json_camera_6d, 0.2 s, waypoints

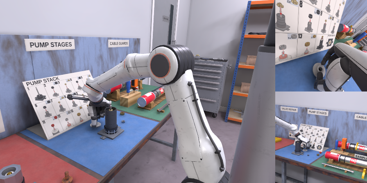R -234 181 971, -6 94 33, -5 -33 94, 16, tips 24 40 154, 24 93 156, 9 61 105, -14 57 93, -30 55 84. Camera 1281, 3 -95 -30
{"arm": {"position": [-0.234, 0.181, 0.971], "rotation": [-0.997, -0.036, -0.067, -0.052, -0.330, 0.942], "gripper": 0.016, "thumb": [0.024, 0.040, 0.154], "index": [0.024, 0.093, 0.156], "middle": [0.009, 0.061, 0.105], "ring": [-0.014, 0.057, 0.093], "little": [-0.030, 0.055, 0.084]}}

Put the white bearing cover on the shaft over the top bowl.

{"arm": {"position": [-0.234, 0.181, 0.972], "rotation": [-0.997, -0.037, -0.067, -0.051, -0.331, 0.942], "gripper": 0.015, "thumb": [0.024, 0.041, 0.154], "index": [0.024, 0.091, 0.156], "middle": [0.009, 0.062, 0.105], "ring": [-0.015, 0.057, 0.093], "little": [-0.030, 0.056, 0.085]}}
